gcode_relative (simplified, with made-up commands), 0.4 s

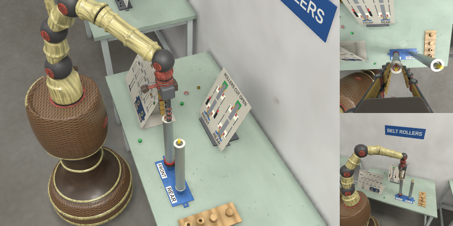R 587 -233 392, 1 0 -100, 48 -88 1, 35. Base. Camera 805 -1279 1539, -13 67 -73, 99 16 -3

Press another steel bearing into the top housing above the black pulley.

G91 G1 X-0.3 Y-0.3 Z0.8 A0.0 B0.0 C0.0 S15.8
